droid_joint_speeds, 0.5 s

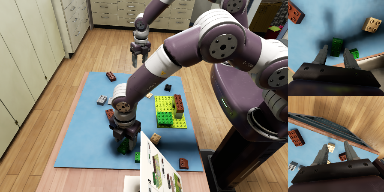R joints 12 29 28 84 -1 39 -133, 480 -277 961, 0 -1 -100, -85 -53 0, 52. L joints 0 48 8 86 0 39 60, 523 188 926, -1 0 -100, -87 50 1, 52. Torso joints 753. Base. Camera 495 540 1495, -5 -72 -69, -100 0 7

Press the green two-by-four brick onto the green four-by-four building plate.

[0.00, 0.00, 0.00, 0.00, 0.00, 0.00, 0.00, 0.45, 0.00, 0.06, 0.02, -0.03, 0.00, -0.06, 0.00, 0.45, 0.000, 0.000, 0.000, 0.000]
